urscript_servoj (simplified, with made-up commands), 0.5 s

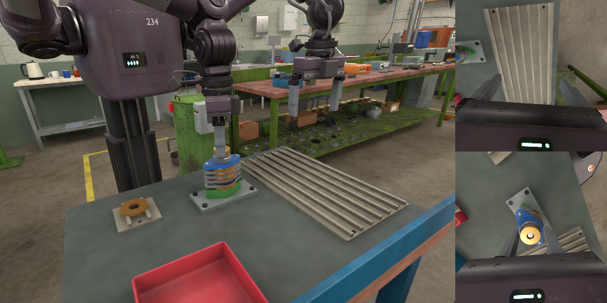R joints 112 12 -111 98 -71 19 125, 448 -4 1009, 0 0 -100, -78 63 0, 45. L joints 126 32 -131 89 -71 31 119, 544 224 1068, 0 0 -100, 37 93 0, 110. Torso joints 767. Base. Camera 844 -336 1219, -68 61 -40, 68 73 -4
right: servoj([1.9580, 0.2045, -1.9414, 1.7142, -1.2314, 0.3298, 2.1780])
right: rq_move(150)
left: servoj([2.2065, 0.5536, -2.2823, 1.5509, -1.2367, 0.5343, 2.0824])
left: rq_move(0)
set_torso([0.767])
set_base([0.000, 0.000, 0.0000])

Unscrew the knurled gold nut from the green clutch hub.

right: servoj([1.9616, 0.2035, -1.9442, 1.7141, -1.2310, 0.3347, 2.5197])
right: rq_move(243)
left: servoj([2.2069, 0.5530, -2.2823, 1.5502, -1.2374, 0.5352, 2.0819])
